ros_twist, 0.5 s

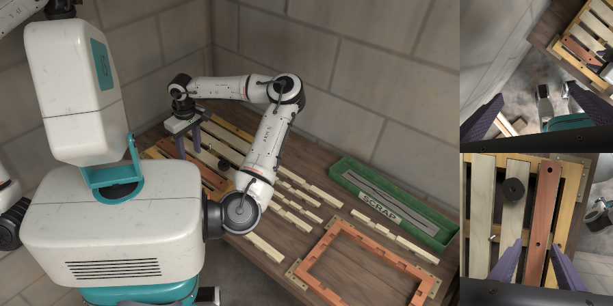R 426 -106 82, 0 -1 -100, -71 70 -1, 54. L 414 149 365, 0 0 -100, 0 -100 0, 128. Base. Camera -392 -208 858, 72 -3 -69, -4 -100 -1

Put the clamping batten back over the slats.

right_twist: {linear: {x: -0.002, y: 0.005, z: -0.017}, angular: {x: 0.00, y: 0.00, z: 0.00}}
right_gripper: {position: 0.054}
left_twist: {linear: {x: 0.000, y: 0.000, z: 0.000}, angular: {x: 0.00, y: 0.00, z: 0.00}}
left_gripper: {position: 0.128}
cmd_vel: {linear: {x: 0.000, y: 0.000}, angular: {z: 0.000}}
